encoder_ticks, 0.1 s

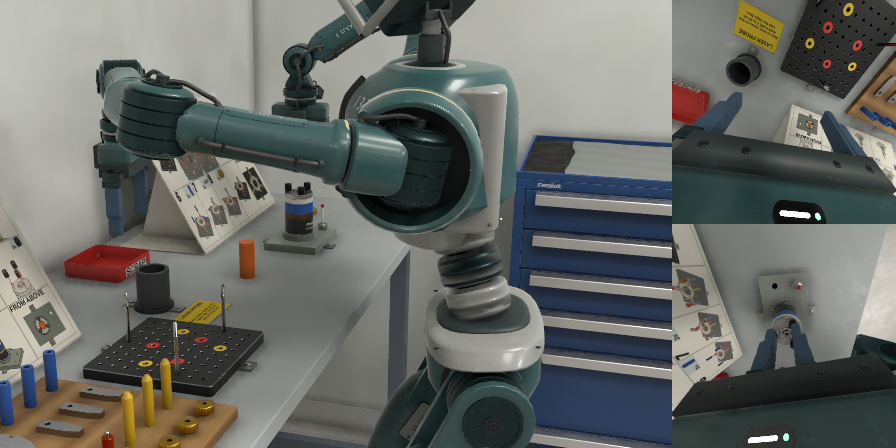R joints 10 134 -34 118 -55 57 92, 286 -480 170, -1 0 -100, -100 4 1, 22. L joints 102 15 -94 83 -79 91 -113, 483 21 188, 0 0 -100, 0 100 0, 110. Torso joints 402. Base. Camera 28 1324 570, 10 -95 -28, -99 -10 1
2159,3571,1656,3391,1421,2695,3095,22,3204,2219,982,2987,1151,3082,766,110,402,0,0,2048

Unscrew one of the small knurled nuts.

2096,3572,1716,3386,1434,2678,3427,22,3204,2219,982,2987,1151,3082,766,110,402,0,0,2048
